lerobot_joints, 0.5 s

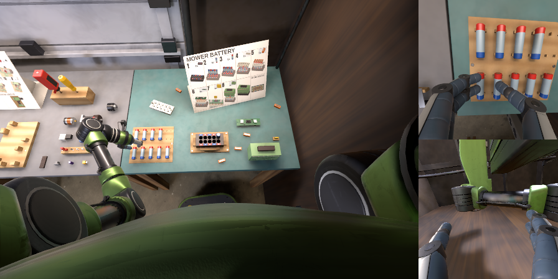R joints 0 -60 99 2 109 0, -1 -226 1275, -13 -2 99, -99 3 -13, 126, tips 0 -75 146, 12 74 147, -12 74 147. L joints 27 3 86 39 -110 59, 444 319 924, 9 -7 -99, -15 -99 6, 24, tips 0 21 145, 12 -20 146, -12 -20 147. Torso joints 814. Base. Head -7 68. Camera 86 -6 1794, 37 -4 -93, -12 -99 0
{"right_j1.pos": 0.0, "right_j2.pos": -59.9, "right_j3.pos": 98.6, "right_j4.pos": 1.9, "right_j5.pos": 108.9, "right_j6.pos": 0.2, "right_grip.pos": 100, "right_thumb_x.pos": 0.0, "right_thumb_y.pos": -74.9, "right_thumb_z.pos": 145.6, "right_index_x.pos": 11.5, "right_index_y.pos": 73.7, "right_index_z.pos": 146.7, "right_middle_x.pos": -11.5, "right_middle_y.pos": 73.7, "right_middle_z.pos": 146.7, "left_j1.pos": 27.3, "left_j2.pos": 3.2, "left_j3.pos": 86.2, "left_j4.pos": 39.4, "left_j5.pos": -109.6, "left_j6.pos": 58.9, "left_grip.pos": 19, "left_thumb_x.pos": 0.0, "left_thumb_y.pos": 21.0, "left_thumb_z.pos": 145.1, "left_index_x.pos": 11.5, "left_index_y.pos": -20.3, "left_index_z.pos": 146.3, "left_middle_x.pos": -11.5, "left_middle_y.pos": -20.1, "left_middle_z.pos": 146.6, "t1.pos": 813.6, "forward.pos": 0.0, "left.pos": 0.0, "turn_left.pos": 0.0, "pan.pos": -6.9, "tilt.pos": 68.2}

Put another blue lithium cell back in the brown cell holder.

{"right_j1.pos": 0.0, "right_j2.pos": -59.9, "right_j3.pos": 98.6, "right_j4.pos": 1.8, "right_j5.pos": 108.9, "right_j6.pos": 0.2, "right_grip.pos": 100, "right_thumb_x.pos": 0.0, "right_thumb_y.pos": -74.8, "right_thumb_z.pos": 145.6, "right_index_x.pos": 11.5, "right_index_y.pos": 73.6, "right_index_z.pos": 146.8, "right_middle_x.pos": -11.5, "right_middle_y.pos": 73.6, "right_middle_z.pos": 146.8, "left_j1.pos": 27.0, "left_j2.pos": 4.8, "left_j3.pos": 82.5, "left_j4.pos": 34.7, "left_j5.pos": -107.6, "left_j6.pos": 63.1, "left_grip.pos": 19, "left_thumb_x.pos": 0.0, "left_thumb_y.pos": 21.1, "left_thumb_z.pos": 145.0, "left_index_x.pos": 11.5, "left_index_y.pos": -19.7, "left_index_z.pos": 146.2, "left_middle_x.pos": -11.5, "left_middle_y.pos": -20.0, "left_middle_z.pos": 146.5, "t1.pos": 813.6, "forward.pos": 0.1, "left.pos": 0.0, "turn_left.pos": 0.0, "pan.pos": -7.0, "tilt.pos": 68.2}
